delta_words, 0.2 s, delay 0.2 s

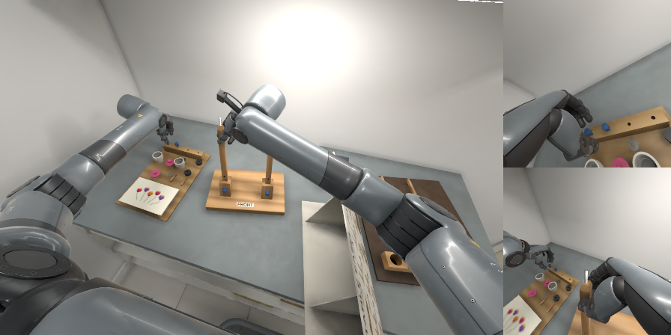R -89 426 493, -59 80 -10, 7 17 98, 11, tips 17 34 123, 25 61 126, 6 62 124, -13 54 121. L -339 565 663, 0 100 0, -1 0 -100, 30, tips 17 -23 124, 26 -70 124, 6 -70 124, -13 -40 67. Base. Head 17 49. Camera 684, 0 75 66, 100 0 0

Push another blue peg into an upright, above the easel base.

R down 3 tipaway 0 close 11t508542477i497466482m500484492r500500499 L right 15 down 20 away 10 tipaway 0 close 1t500500500i500500500m500500500r500500500 B500500500 E500500
